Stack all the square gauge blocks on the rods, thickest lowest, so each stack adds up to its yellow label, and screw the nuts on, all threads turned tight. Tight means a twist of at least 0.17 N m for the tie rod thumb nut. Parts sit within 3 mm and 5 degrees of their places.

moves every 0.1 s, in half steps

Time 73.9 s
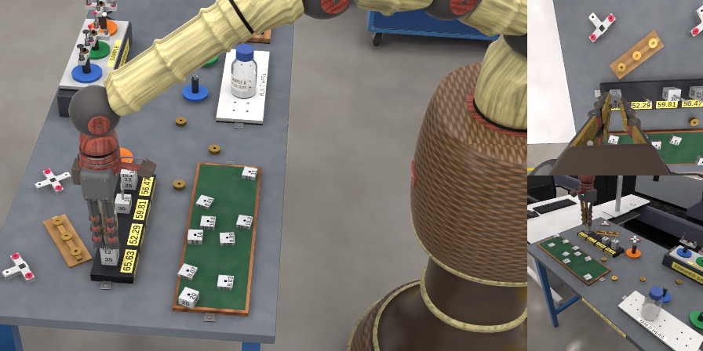C542 R440785530500600499506501600018e532672560

R502510502
hold
hold
R502498502
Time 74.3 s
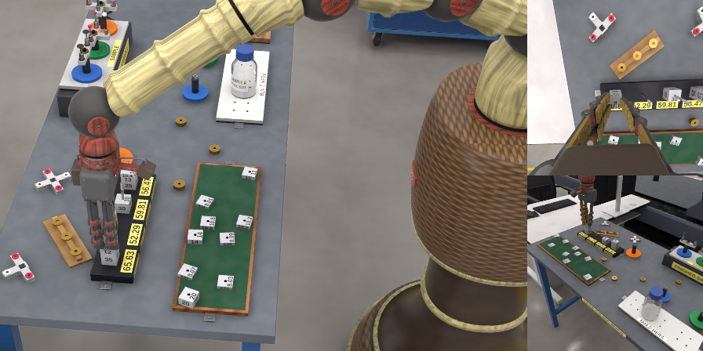C542 R440786530500600499506501600035e531673559

hold
hold
R505496503
hold
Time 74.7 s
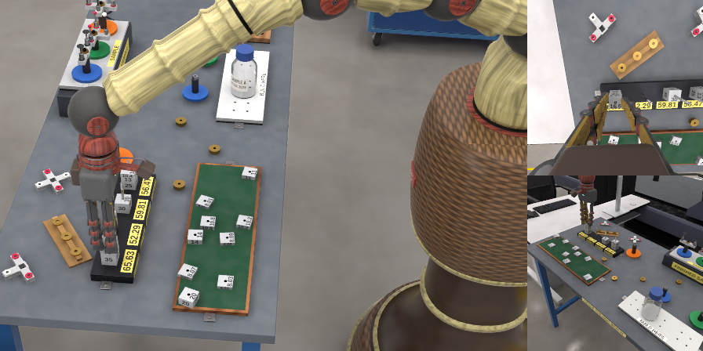C542 R440785530500600499506501600035e532672559

hold
R502498502500500500481
R502500502
R502500502
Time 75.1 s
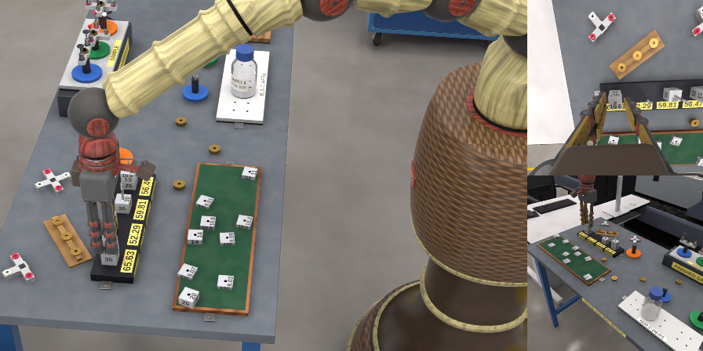C542 R440786530500600499506501600034e532673559

R502500502500500502510
R505500503500500502506
hold
R502500502
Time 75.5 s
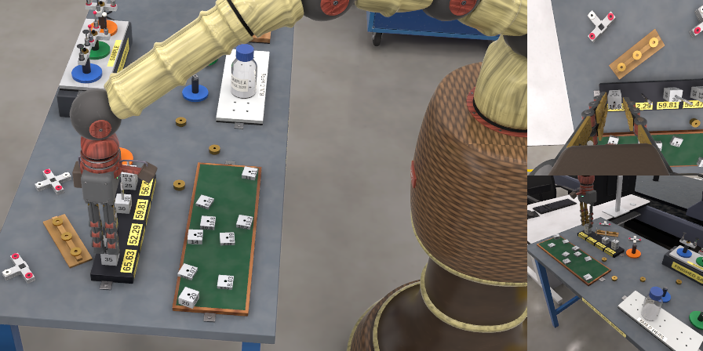C542 R440787530499600499506501600036e532672559

hold
hold
hold
hold
hold
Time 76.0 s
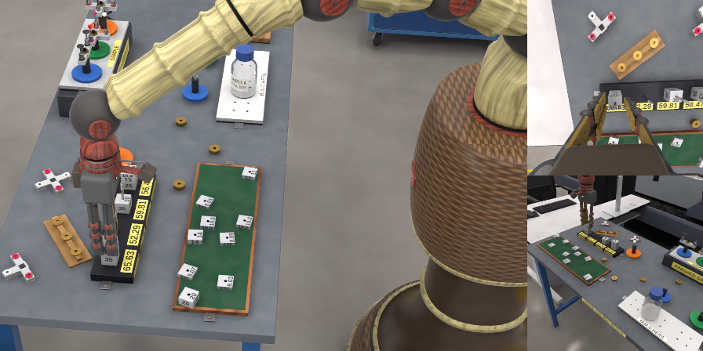C542 R440787530499600499506501600037e532672559

R508482500
R522470498
R555468491
R591484485
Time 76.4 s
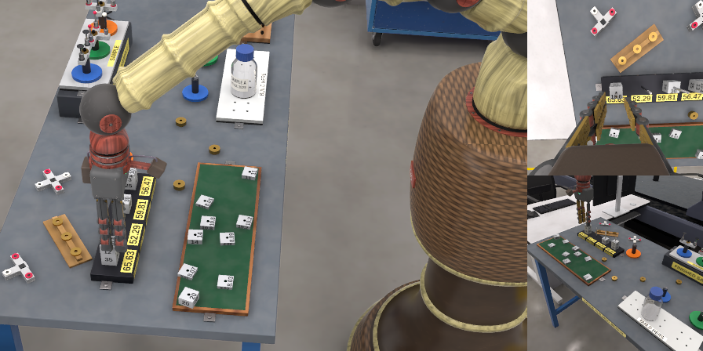C542 R447783528499600499506501600037e535666559

R612500481
R618510480500500498500
R618516480
R616518480500502498500
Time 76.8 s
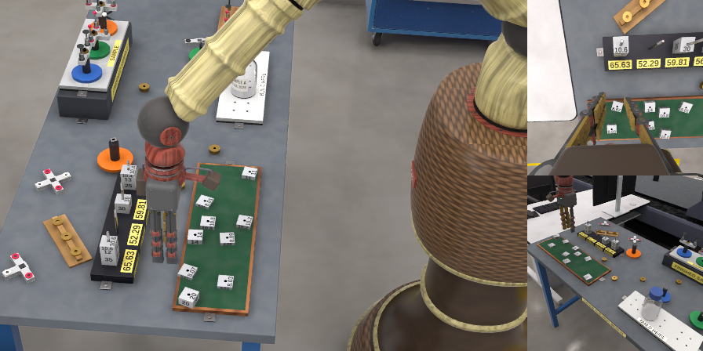C542 R470786524499600499507501600037e545651556

R612520481
R605520483
R585520487
R567520490
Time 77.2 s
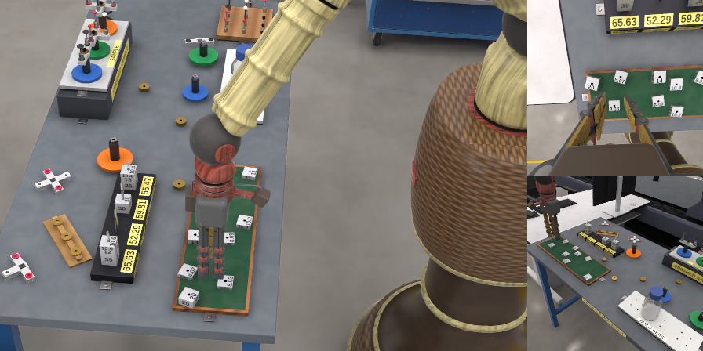C542 R490791520499600499507501600037e553644552

R544518495
R526514497
hold
R504500501
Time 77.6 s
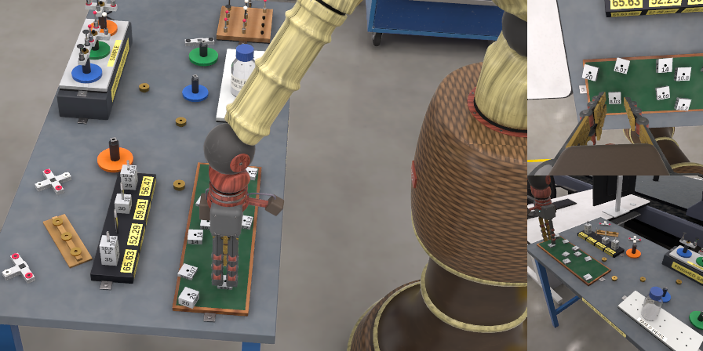C542 R494794519500600499507501600037e555645551

hold
hold
R502506502
R502516502500502500500
R502522502
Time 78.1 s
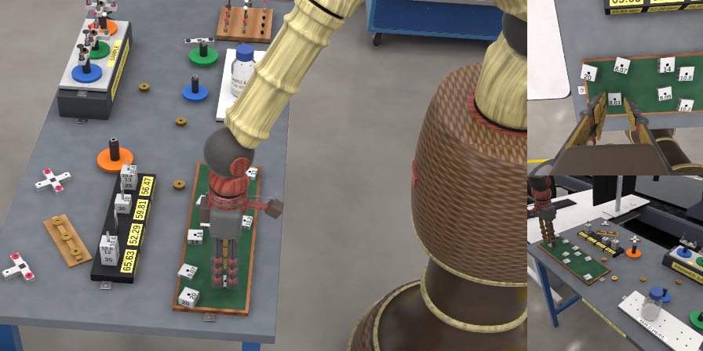C542 R494796519500600499508501600037e554646551

R500520502498500500481
R502514502
R503506504500500500500
hold
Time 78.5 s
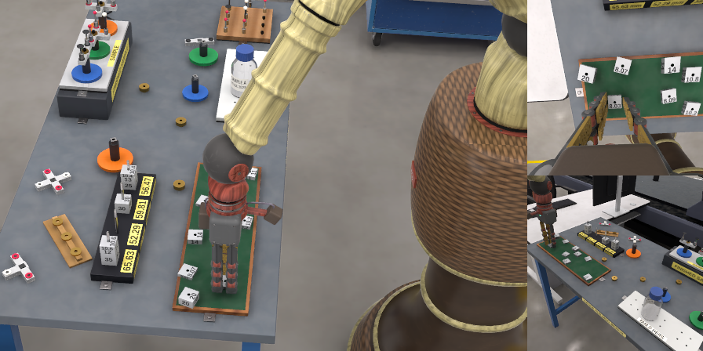C542 R494799519500600499508501600028e553648550

hold
hold
hold
hold
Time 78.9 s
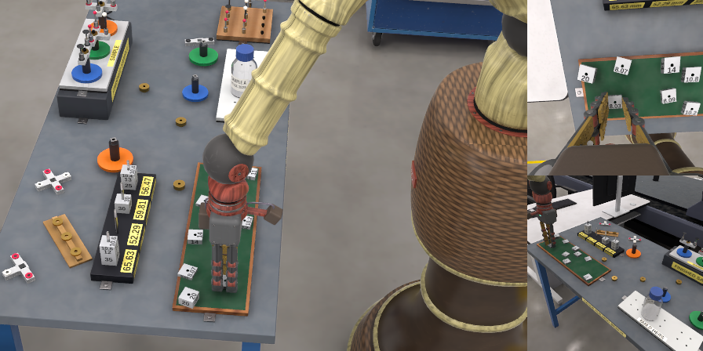C542 R494799519500600499508501600027e553648550

R500482502
R495468503
R469450506
R444444514
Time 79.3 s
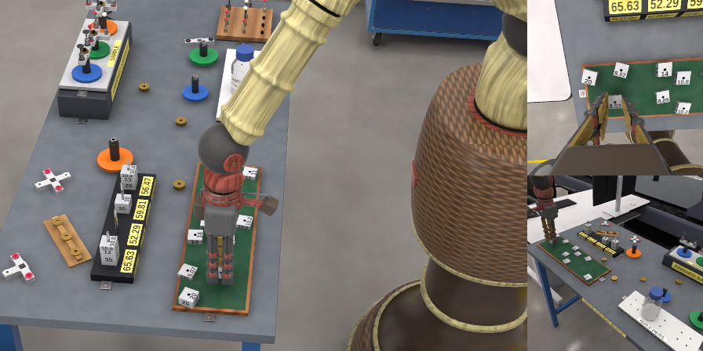C542 R490793520500600499508501600027e553646551

R416442517
R406450521
R402456520500498500500
R402460520
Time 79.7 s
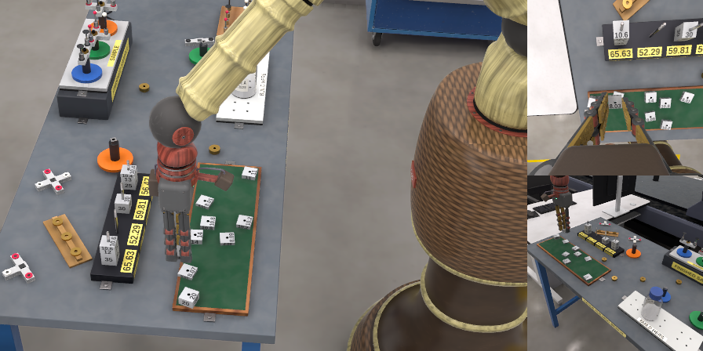C542 R471783524501600499507501600027e548648556

R400460520
R400462522
R408466521
R418474519
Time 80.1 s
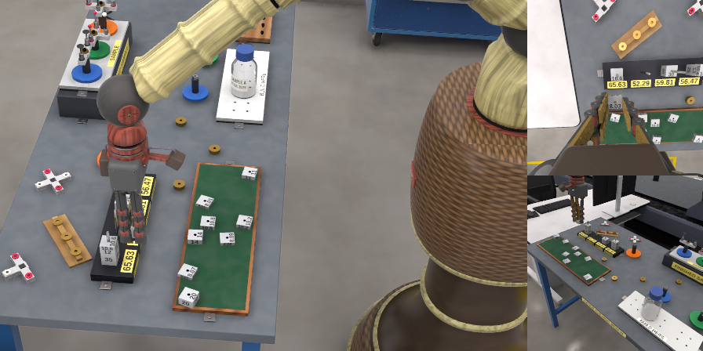C542 R451777528501600499507501600027e540657559

R432482516
R446490513
R465500509
R482504504
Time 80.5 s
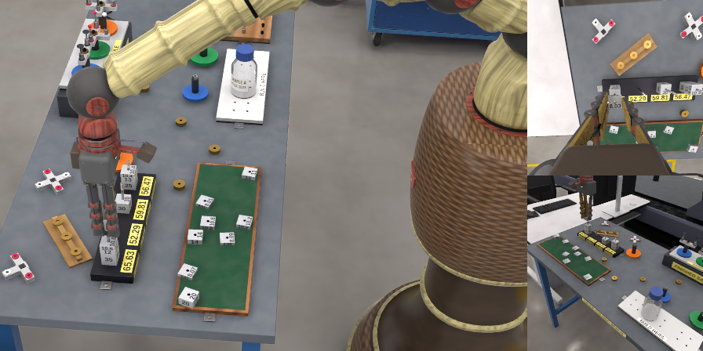C542 R441776530501600499507501600027e534666560

R496504503500498502500
hold
hold
hold
hold
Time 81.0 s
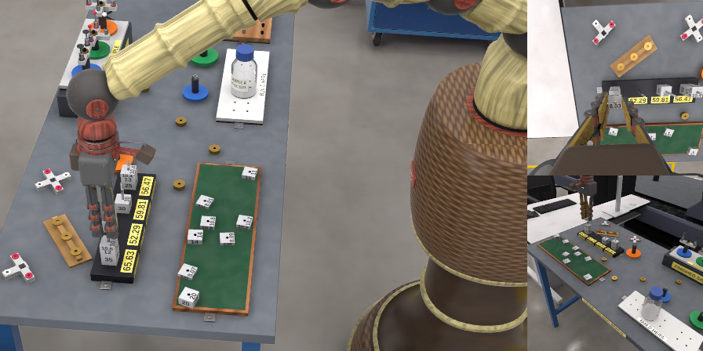C542 R440777530500600499506501600027e533667560

hold
R502498502
R502502502
R502504502
R502506502
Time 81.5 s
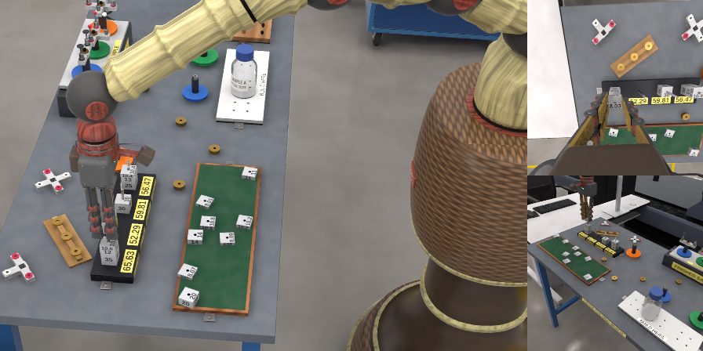C542 R440778530500600499506501600027e533668560

R502508502
R504508501
R502514502
R502514502
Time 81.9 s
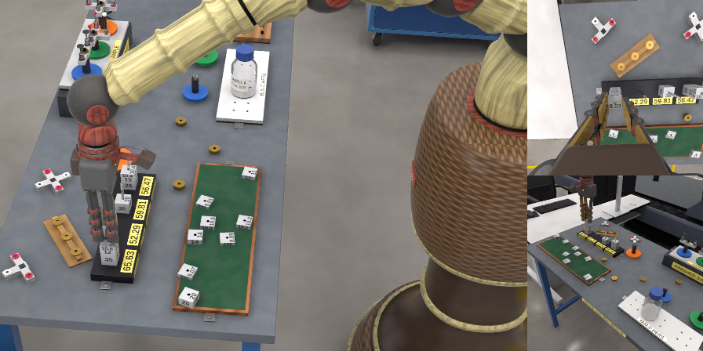C542 R440780530500600499506501600027e533670560

R502506502
R503502504
R503506504
R502508502498500500510
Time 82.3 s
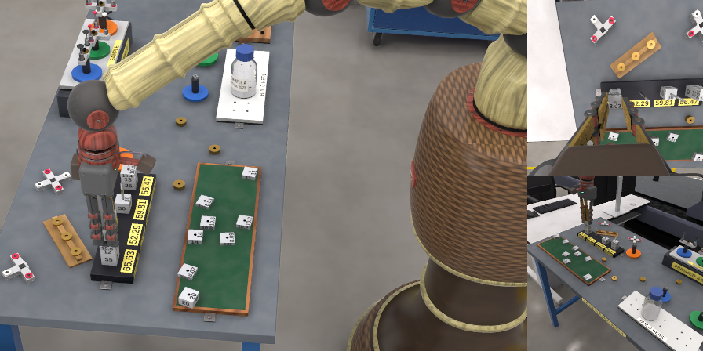C542 R440783530500600499506501600027e532671560

R502508502
R502506502
hold
hold
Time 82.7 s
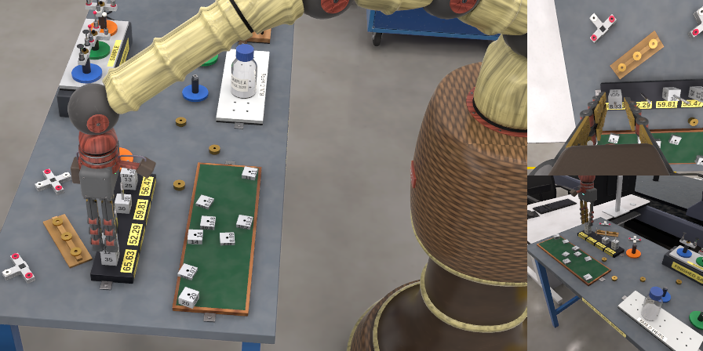C542 R440784530500600498506502600037e532672560

hold
hold
hold
R506484501
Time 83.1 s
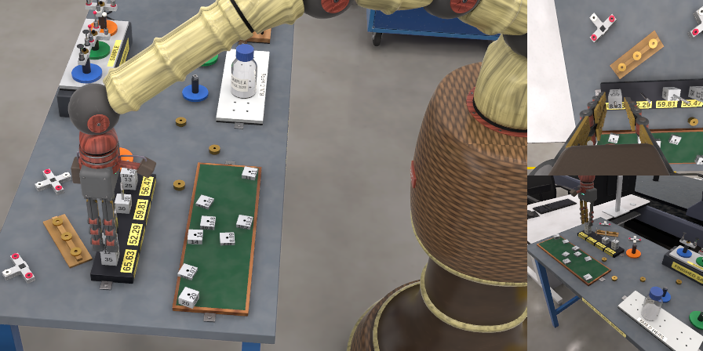C542 R440784530500600498506502600037e532671560

R514474497500502500500
R537472482500506500500
R565486466500512500500
R583502454500516500500
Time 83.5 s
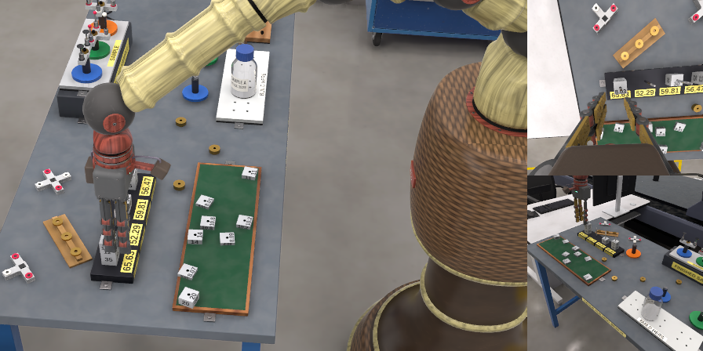C542 R449781525500600498512502599037e536664558

R588512453502522500500
R588520453500524500500
R586522454500524500500
R581522459500522500500
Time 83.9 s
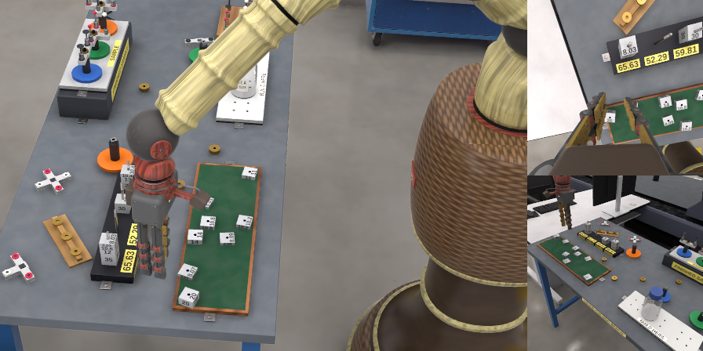C542 R466786515499600499528501596037e544656552

R574522462500520498500
R559522470500516498500
R545520479500512498500
R528516486
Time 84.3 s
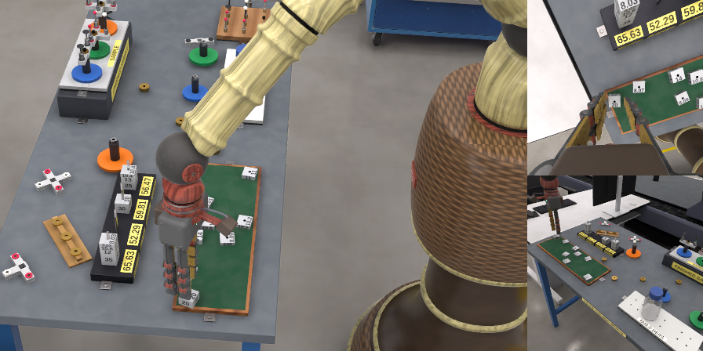C542 R477791509500600500538500593037e548654547

R515514495498502500500
hold
R504500501
R502494502500500500500
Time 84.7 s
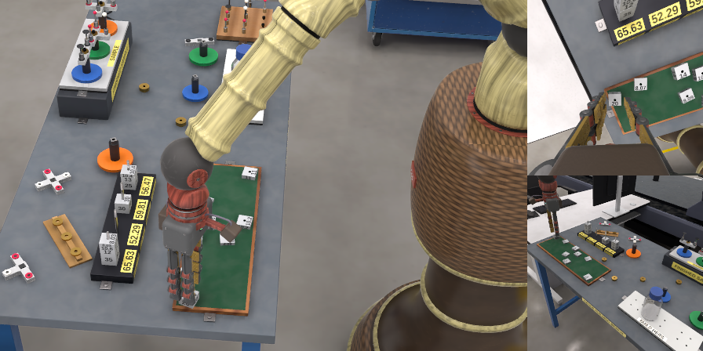C542 R478793508500600499538501592037e548655546

R502496502
hold
R502502502
R502510502
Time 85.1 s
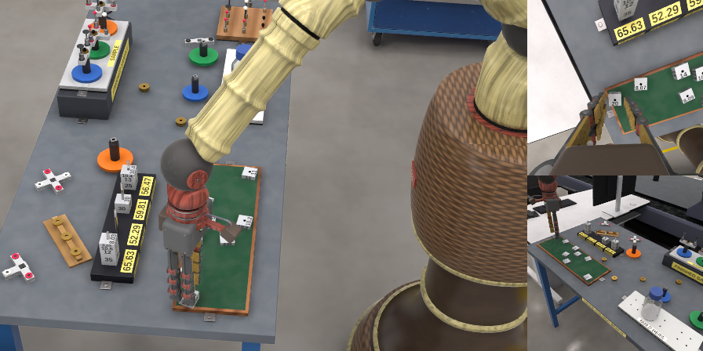C542 R478794508500600499538501592037e548655546

R502518502
R500520502
R500516502500500500481
R502508502
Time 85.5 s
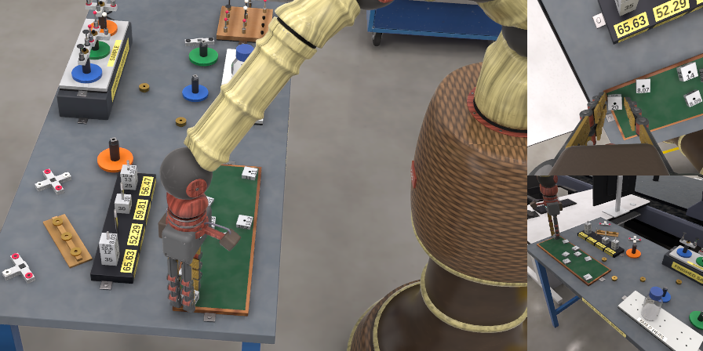C542 R478798508500600500538500592037e547658546

R502502502
hold
hold
R502496502
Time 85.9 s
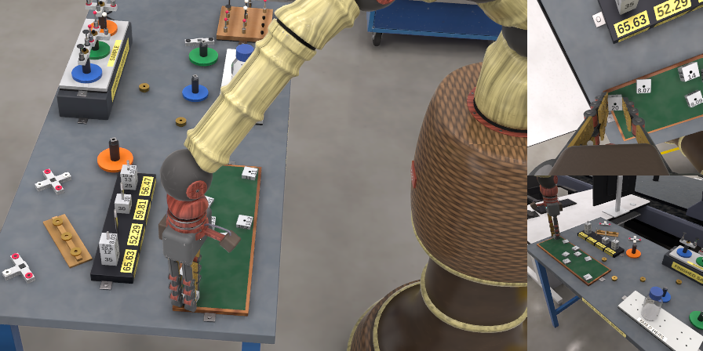C542 R478798508500600500538500592027e547659545

hold
hold
hold
R501482504
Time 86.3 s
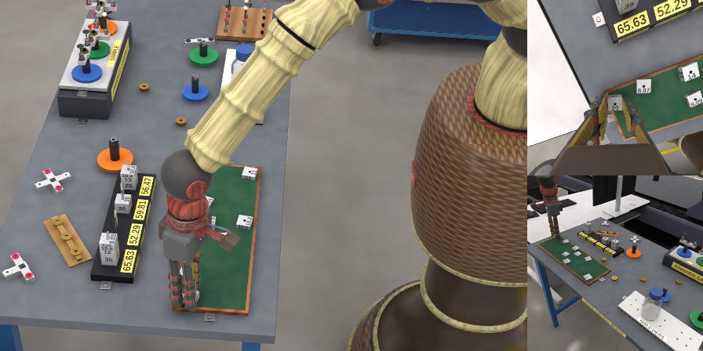C542 R478798508500600500538500592027e547659545

R497468507
R479450525498496500500
R460444545500492500500
R441444563500488500500
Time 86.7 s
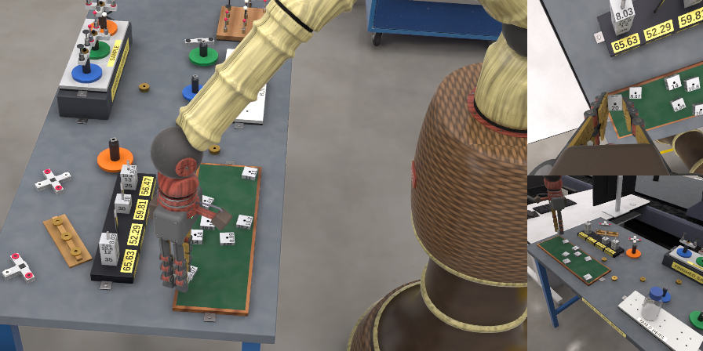C542 R473789514500600499535501594027e547655549

R437452570500484500500
R435462572500482500500
R433462573500480502500
R434466575500480502500
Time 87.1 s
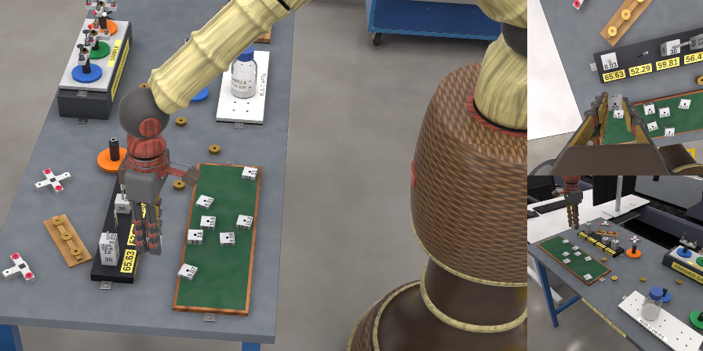C542 R459782529500600499522501598027e542655558

R434468575500480502500
R437472570500482502500
R443478563500484502500
R454486552500488502500
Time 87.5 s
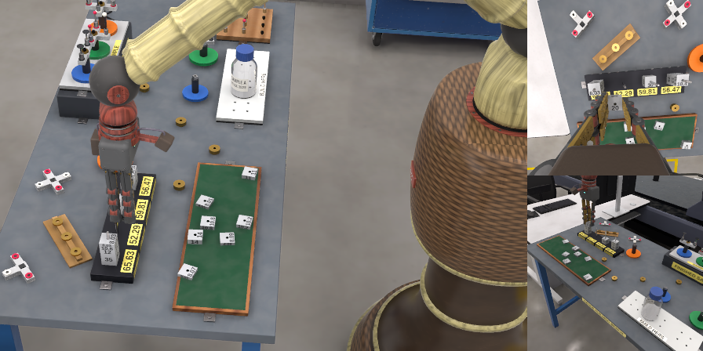C542 R446778542500600499510501599027e537658566

R464492544502490500500
R477500529
R489506517
R497504507
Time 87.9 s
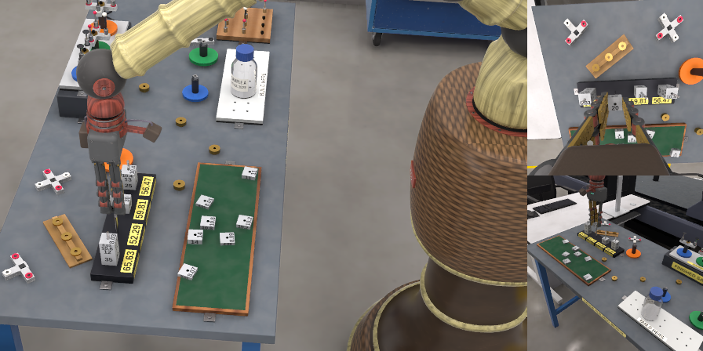C542 R442779547500600499507500600027e534663569

hold
hold
hold
hold
R502498502
